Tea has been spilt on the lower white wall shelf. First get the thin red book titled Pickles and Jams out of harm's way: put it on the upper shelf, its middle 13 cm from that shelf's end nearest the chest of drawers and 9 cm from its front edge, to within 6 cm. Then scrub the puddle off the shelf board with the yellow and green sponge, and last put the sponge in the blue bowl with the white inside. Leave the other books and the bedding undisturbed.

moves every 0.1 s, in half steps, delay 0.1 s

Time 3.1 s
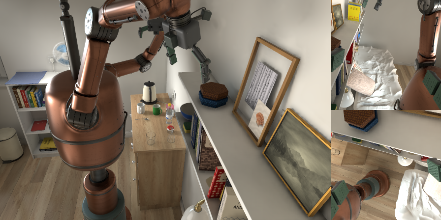C532 R523570428524592531564509423138e447543464 L490576561500516401400505501138e465647645

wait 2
R500504500e504508504 L500498500
R499510499e510514508
R500518500e512522511 Le504500499
R500522500e512528511 Le506502497
R500528500e512534508 Le507502496
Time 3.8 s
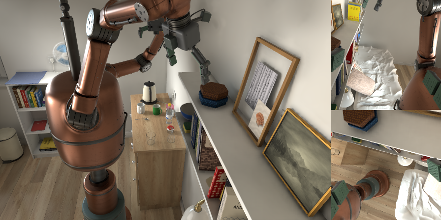C532 R523572428524592531564509423138e448546465 L490576561500517401400505501138e466647645

R499534499e512540508 Le509504495
R499538499e511544506 Le509504495
R500542500e510548508 Le509504492
R500544500e511552506 L499498499e509504492
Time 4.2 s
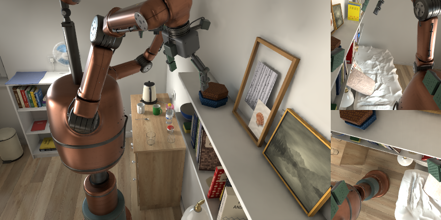C532 R523578428524592531563509423138e450553467 L490576561500517401400505501138e467648644

R500548500e511554506 Le510504491
R500552500e510556508 Le509504489
R499554499e510556508 Le508504488
R499556499e510556508 Le508504488
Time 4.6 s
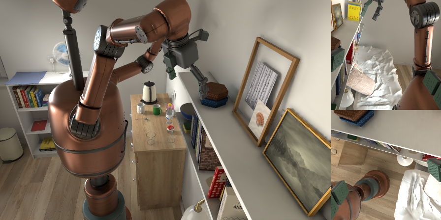C532 R523587428524592531563509423138e452563468 L490576561500517401400505501138e469648642

R497556500e510556508 Le508504488
R499556501e510558508 Le506504486
R499554501e511558506 Le505504485
R500552500e512558505 Le505506485
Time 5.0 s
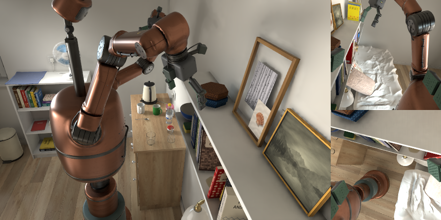C532 R523596428524592531563509423138e453573470 L490576561500517401400505501138e470649640

R500548500e511556503 Le504504486
R500546500e508554500 Le502504485
R499542499e504550499 Le502504485
R499538499e503544497 L497500500e502504485
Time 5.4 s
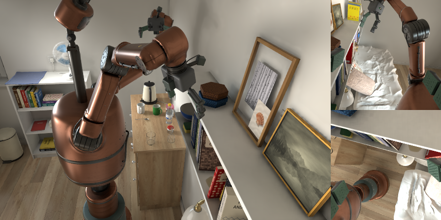C532 R523605428524592531564509423138e455582470 L490576561500517401400505501138e471649637

R499534499e500536497 Le502504487
R500528500e500530500 Le500504492
R500522500e500522500 L500502500e499504493
R499516501e500516500 Le500504494
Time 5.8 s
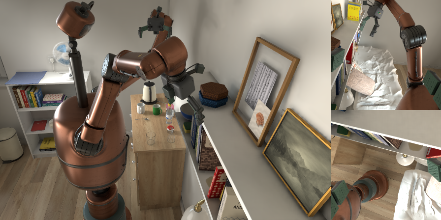C532 R523611428524592531563509423138e455588470 L490576561500517401400505501138e471650635

R497510500e500510500
R497506500
L499500499
hold
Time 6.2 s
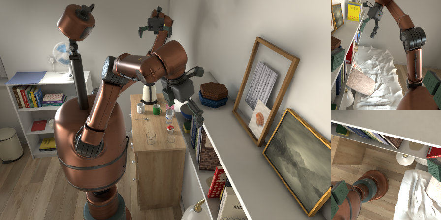C532 R523612428524592531564509423138e455589470 L490576561500517401400505501138e471650634

hold
hold
R484510479493510507500
R465522459484522515495
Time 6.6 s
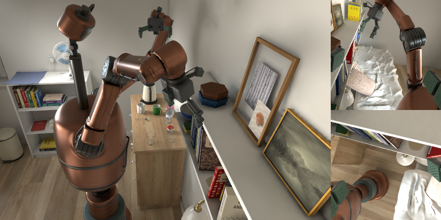C532 R523612428524592531563509423138e455589470 L490576561500517401400505501138e471650634

R440536430473538527500
R422546414466546534492
R410550401461554540500
R405550397459556545496
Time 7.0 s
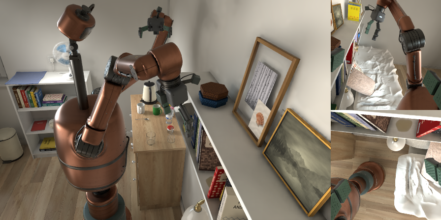C532 R513619416515598512544504410129e458592476 L490576561500517401400505501138e471650634

R397544401459558547500
R394538407462558550496
R390528416466558552500e566542505
R389520425469558555496e571544490
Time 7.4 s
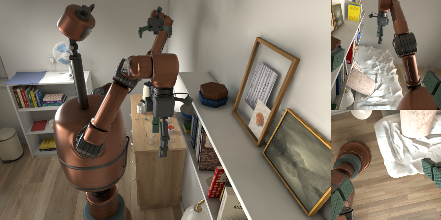C532 R495626400488599489512491401122e468598479 L490576561500517401400505501138e471650634

R387512432472558555500
R390508438473558557496
R392502443474558558500
R398500449476558560496
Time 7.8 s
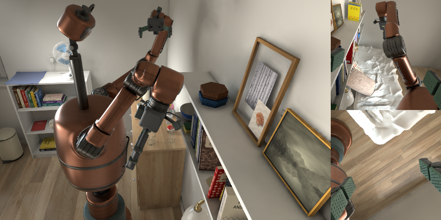C532 R476628388453587485484474405115e481606474 L490576561500517401400505501138e471650634

R403496455476556560500
R410494460476554562496
R423490465476552562500
R434488471475550565496
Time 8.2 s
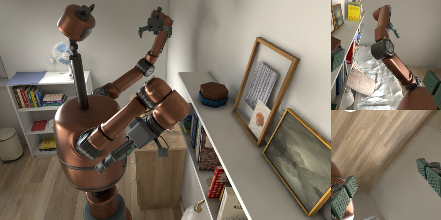C532 R460628381423564495466453419108e495619464 L490576561500517401400505501138e471650634

R450486475477548567500e571600417
R463486480478546568496
R475484485478544568500
R485484489478542568497
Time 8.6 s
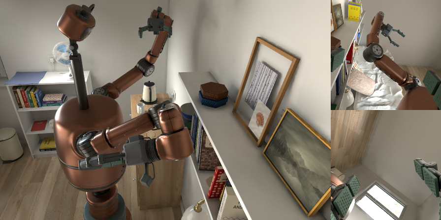C532 R451625377406530514468430436101e507637449 L490576561500517401400505501138e471650634

R495484494477540570500
R501484499478538571496
R511486506478536571500
R516488512481536571496e507630427
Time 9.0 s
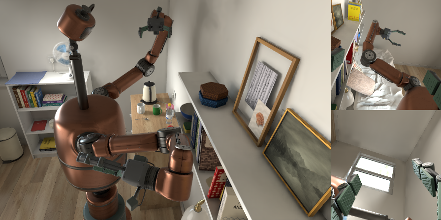C532 R450623376407494535488413453095e512660434 L490576561500517401400505501138e471650634

R523490520479534573500e499626431
R529492523481534574497
R534492526481534574500
R540494526482534573496
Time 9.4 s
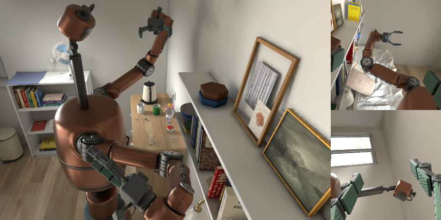C532 R455621379426462555519409463089e511682422 L490576561500517401400505501138e471650634

R544494528482534573500
R547496528482536573496e439628418
R550498528482536573500e427622413
R551500527481536571496
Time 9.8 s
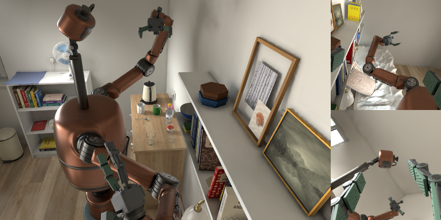C532 R462620384461444573550421465081e502703408 L490576561500517401400505501138e471650634

R555500526482538570500
R559502527482538570496
R562506527484540571500
R565508525484540571497e412536426
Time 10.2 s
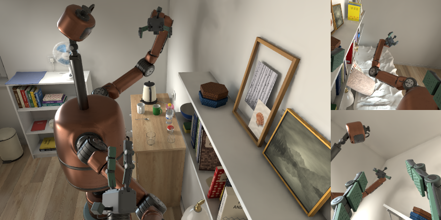C532 R472620388503444583571443459074e487716395 L490576561500517401400505501138e471650634

R568512522482542570500e394530418
R571514522481542568500e381520413
R575520521481544568500
R575524521481544568500
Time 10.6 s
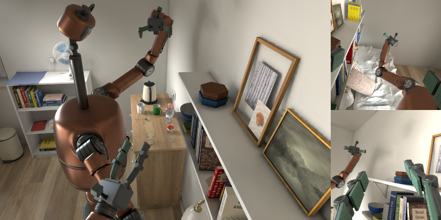C532 R484622392543463582578469445072e468720380 L490576561500517401400505501138e471650634

R578528518482546567500
R581534518481546566500
R581540516481548563500
R581546513478550563500
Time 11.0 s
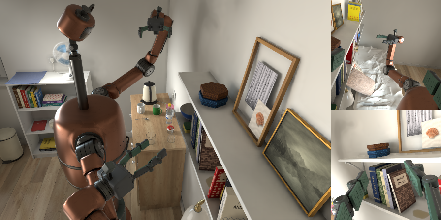C532 R498627396573495569568492427072e452713370 L490576561500517401400505501138e471650634

R582552510480552561500
R582558507479554560500
R578566505479554557500
R572570502477552555500
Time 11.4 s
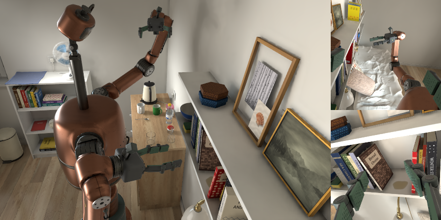C532 R513637397585532542543503410072e442699363 L490576561500517401400505501138e471650634

R558566499481546547500
R545554497483536537500
R527532497490522522500
R513514499495510510500
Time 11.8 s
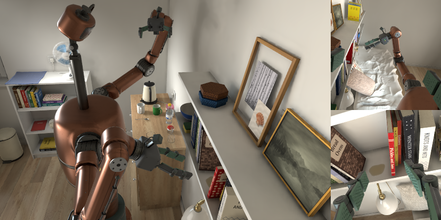C532 R523648397580558515518501402072e438684361 L490576561500516401400505501138e471650634

hold
hold
hold
hold
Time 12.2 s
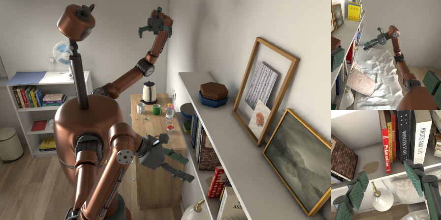C532 R524649397579560512515500401072e438684361 L490576561500517401400505501138e471650634

hold
hold
R497498500
hold
